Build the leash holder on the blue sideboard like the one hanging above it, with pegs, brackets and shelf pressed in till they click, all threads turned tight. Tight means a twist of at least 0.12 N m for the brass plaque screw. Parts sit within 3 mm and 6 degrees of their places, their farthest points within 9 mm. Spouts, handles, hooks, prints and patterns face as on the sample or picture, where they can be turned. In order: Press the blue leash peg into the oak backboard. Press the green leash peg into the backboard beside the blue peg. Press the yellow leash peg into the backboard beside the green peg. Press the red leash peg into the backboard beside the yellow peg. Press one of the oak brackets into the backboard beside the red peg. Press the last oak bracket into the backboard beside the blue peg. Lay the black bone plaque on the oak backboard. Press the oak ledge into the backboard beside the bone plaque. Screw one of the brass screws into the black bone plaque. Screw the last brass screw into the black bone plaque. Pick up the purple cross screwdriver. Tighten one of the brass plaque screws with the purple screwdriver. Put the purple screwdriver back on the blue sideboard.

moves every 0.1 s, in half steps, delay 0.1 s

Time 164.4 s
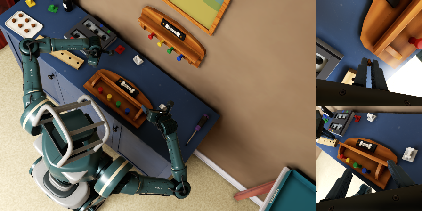C565 R545863401470568567594534508075e583866305 L474891470500600500486500401010e402831452

L591506455500462500500
L591506453500462500500
L591510453500462498500
L591510455500462498500
L591514455500462500500
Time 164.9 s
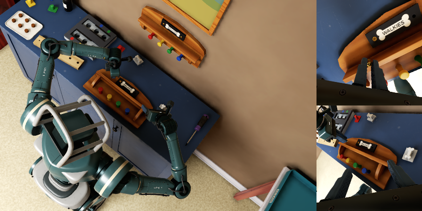C565 R545863401470568567594534508075e583866305 L500893457500600500522500402010e425830453

L587516457500462500500
L578518460500466498500
L570520464500470498500
L558524471500476500500
L543524480500482500500
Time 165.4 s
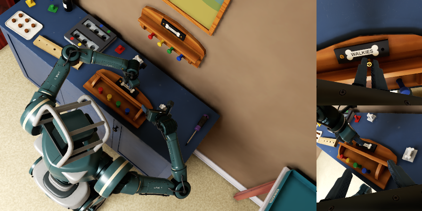C565 R545863401470568567594534508075e583866305 L523897445500600500553500415010e448833448

L527524487500486498500
L512522495502482498500e516502493
L504512498502450500500
L502502498500414500500
L500500500498398500500
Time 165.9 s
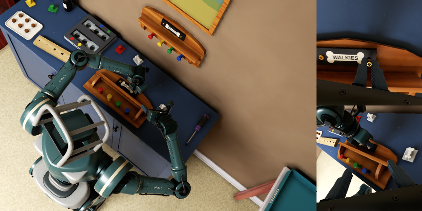C565 R545863401470568567594534508075e583866305 L530903442500600501573500432010e456834444

L500500502498396500500
L500500500500396500500
L500500500500394502500
L498500500500394502500
L498500500500394500500
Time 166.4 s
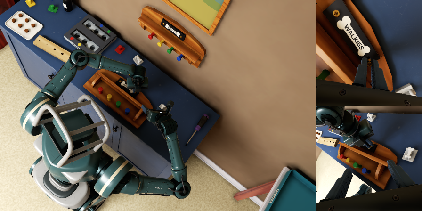C565 R545863401470568567594534508075e583866305 L530903442500600500597500524010e456833444

L500500500500396500500
L500500500500402500500
L500500500500438500500
hold
hold
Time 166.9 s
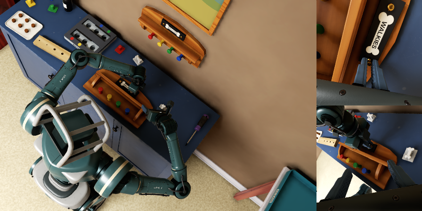C565 R545863401470568567594534508075e583866305 L530903442500600500545500589010e456832444

hold
L500504500500500500500
L498510500
L498510500
L500508502
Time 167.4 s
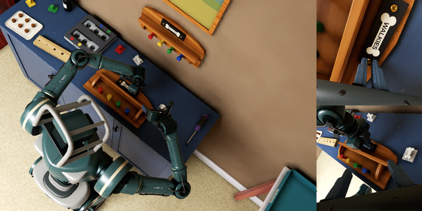C565 R545863401470568567594534508075e583866305 L529904442500600500544500590010e456832444

L500510502
L500512500
L500514498
L502514498
hold
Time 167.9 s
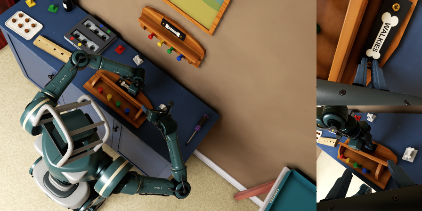C565 R545863401470568567594534508075e583866305 L529908442500600500544500590010e456834444

L500504500
L500502500
hold
L500502500500506500500
L500502500500544500500
L500502500500586500500
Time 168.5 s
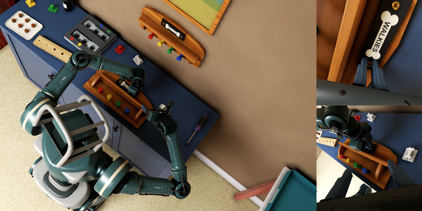C565 R545863401470568567594534508075e583866305 L529908442500600501550499587010e457834444

L500502500500604500500
L500502500500606500500e502504500
L502502500500606500500
L502502500500608500500
L502502500500608500500
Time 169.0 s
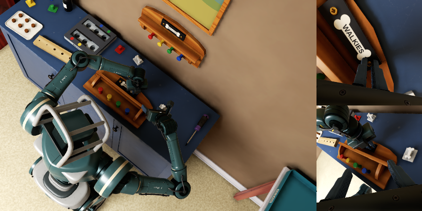C565 R545863401470568567594534508075e583866305 L529908442500600500600500507010e457836444

L502502500500608500500
L502502500500606500500
L502502500500606498500
L502500500500608498500
L502500500500606500500
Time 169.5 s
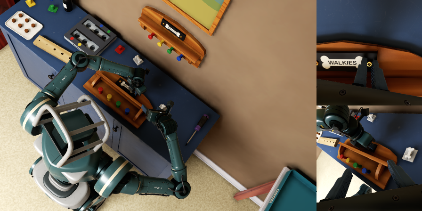C565 R545863401470568567594534508075e583866305 L529908442500600500558500419010e456838444

L502500500500606500500e498500500
L502500500500606498500
L502500500500606498500
L502500500500608500500
L502500498500606500500
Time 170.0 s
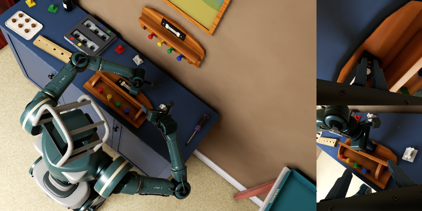C565 R545863401470568567594534508075e583865304 L529908442500600500461500408010e456839444

L502500498500606498500
L502500498500608500500
L502500498500608500500
L502500498500606500500
L502500498500608500500
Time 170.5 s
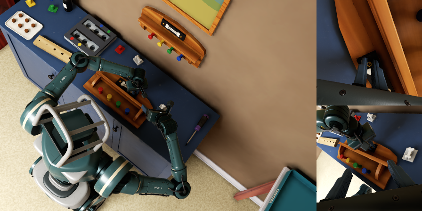C565 R545863401470568567594534508075e583865304 L529908442500600501401500484010e456840444

L500500498500608500500
L500500500500608500500
L500500500500606500500
L500500500500606500500
L500500500500606500500e502496500
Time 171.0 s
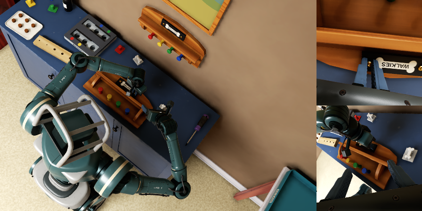C565 R545863401470568567594534508075e583865304 L529908442500600501435499576010e455841445

L500500500500600500500
L500500500500562500500
L500500500500520500500
hold
hold
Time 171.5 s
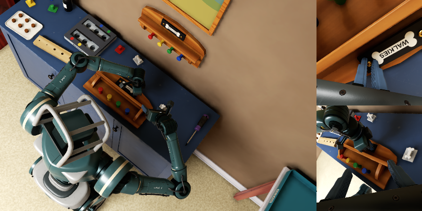C565 R545863401470568567594534508075e583865304 L529908442500600500487500599010e455841445

L500500500500500500510
L500500500500500500506
hold
hold
L500500500500476500500
L500500500500432500500
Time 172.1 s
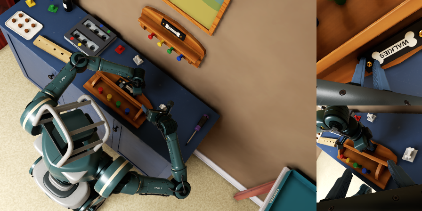C565 R545863401470568567594534508075e583866304 L529908442500600500487500599016e455841445

L500500500500402500500
L502500500500392500500
L500500500500390500500
L500500500500390500500
L500500500500390500500
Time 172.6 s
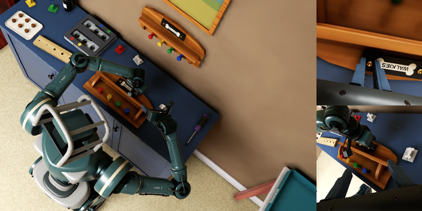C565 R545863401470568567594534508075e583866304 L529908442500600501416500554016e456841444

L500500500498392500500e502492500
L500500500500392500500
L500500500500390500500
L500500500500390498500
L500500502500390498500
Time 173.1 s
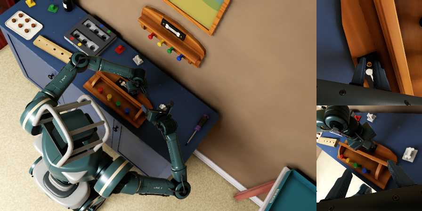C565 R545863401470568567594534508075e583865304 L530908442500600501410500455016e456839444

L500500500500390500500
L500500500500392500500
L500500500500392500500
L500502500498392500500e502492498
L500502500500390500500
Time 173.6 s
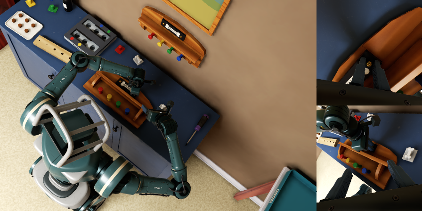C565 R545863401470568567594534508075e583865304 L529908442500600501493501400016e456839444

L500502500500392500500
L500502500500392500500
L500502500500390500500
L502502500500390500500
L502502500500390500500
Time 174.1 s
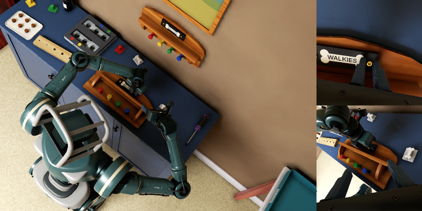C565 R545863401470568567594534508075e583866305 L529908442500600501582500443016e456837444

L500502500500390500500
L500502500500390500500
L500502498500390500500
L500502498500392500500
L500502498500392500500e504486496
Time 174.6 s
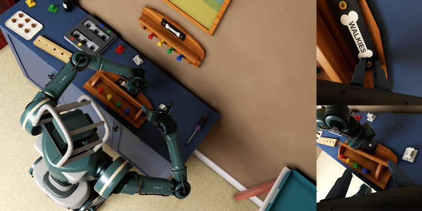C565 R545863401470568567594534508075e583866305 L529908443500600501590500543016e457836444

L502502500500390500500
L502502500500414498500
L502502500500458498500
hold
hold
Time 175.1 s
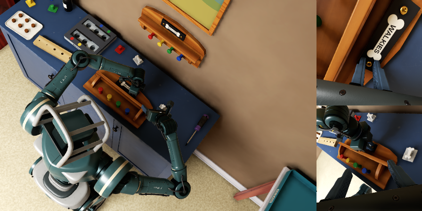C565 R545863401470568567594534508075e583866305 L529908442501600501532499595016e457833443

L502502498500502500484
hold
hold
hold
hold
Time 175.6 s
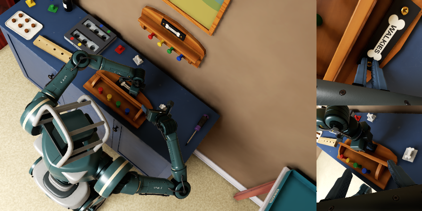C565 R545863401470568567594534508075e583866305 L529908442500600501532499595010e457833443

hold
L502502500500546500500
L502502500500592500500
L502502500500610500500
L502502500500612500500
L502502500500612500500
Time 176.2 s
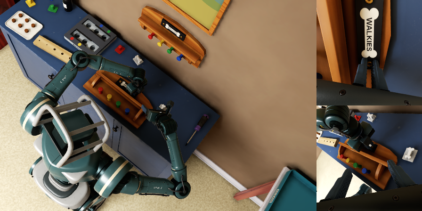C565 R545863401470568567594534508075e583866305 L529908442500600501582500557010e457835444

L502502500500614500500
L502502500500612500500
L502502500500612500500
L502502500500612500500
L502502500500610500500
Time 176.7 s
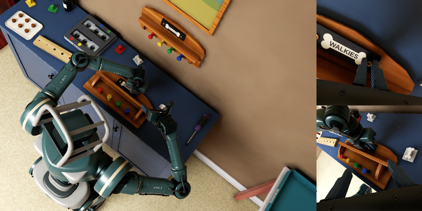C565 R545863401470568567594534508075e583866305 L529908442500600500591500457010e457837444

L500502500500612500500
L500502500500614500500
L500502500500612500500e500500500
L500502500500610500500
L500502500500610500500
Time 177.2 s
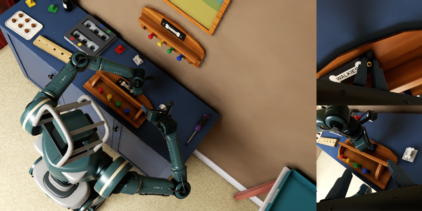C565 R545863401470568567594534508075e583866305 L530908442500600501508500400010e456838444

L500502500500610500500
L500502500500610500500
L500502502500610500500
L500502502500608500500
L500502502500608500500
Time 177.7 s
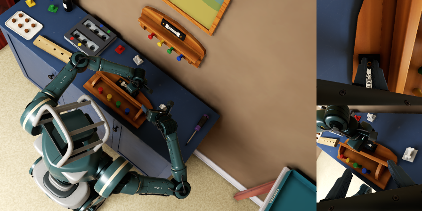C565 R545863401470568567594534508075e583866305 L529908442500600500418500443010e456840444

L502502502500608500500
L502502502500610500500
L502502502500610500500
L502502502500610500500e500496500
L502502502500610500500
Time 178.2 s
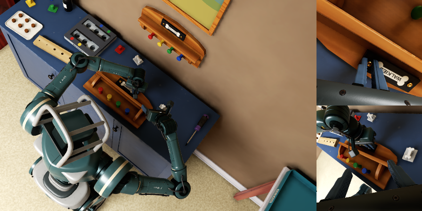C565 R545863401470568567594534508075e583866305 L529908442500600500409500541010e456841444

L502502502500612500500
L502502502500610498500
L502502500500600498500
L502502500500562500500
L502502500500522500500
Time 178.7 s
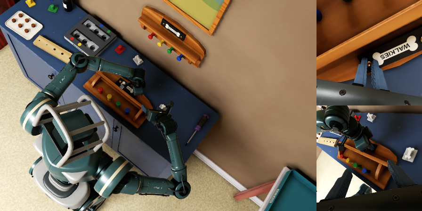C565 R545863401470568567594534508075e583866305 L529908442500600500482500598010e456841444

hold
hold
L502502500500500500510
L502502500500500500506
hold
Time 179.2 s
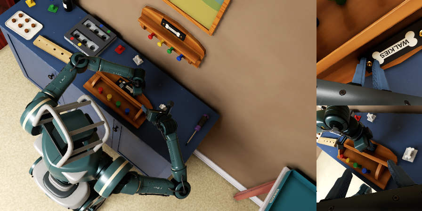C565 R545863401470568567594534508075e583866305 L530908442500600500488500599019e456841444

hold
L500502504500474498500
L500502504500430500500
L500502502500400500500
L500502498500392500500
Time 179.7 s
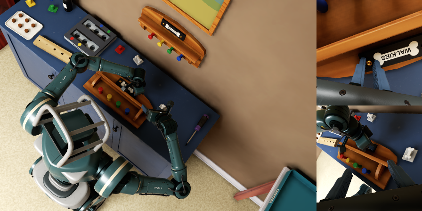C565 R545863401470568567594534508075e583866305 L530908443500600501455500589016e456841444

L500502500500388500500
L500502500500388500500
L502502502500392498500e500492502
L500502502500390500500
L500502500500390500500
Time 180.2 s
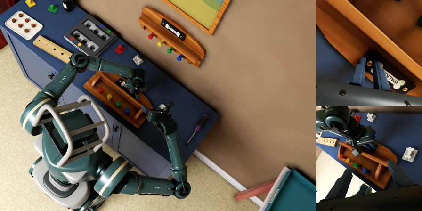C565 R545863401470568567594534508075e583866305 L530908443500600501400500506016e456840444

L502502498500392500500
L500502502500390500500
L500502500500390498500
L500502500500390500500
L500502500500390500500
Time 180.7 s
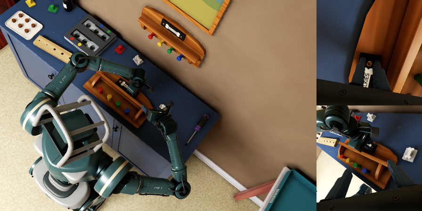C565 R545863401470568567594534508075e583866305 L529908442500600501445501417016e456839444

L502502500500392500500
L500502500500390498500e500490500
L500502500500390498500
L502502500500392500500
L502502500500390500500
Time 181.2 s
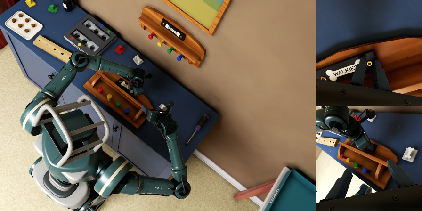C565 R545863401470568567594534508075e583866305 L529908442500600501543500410016e456838444

L502502500500390500500
L502502502500390500500
L502502500500390500500
L500502500500392500500
L500502498500392500500
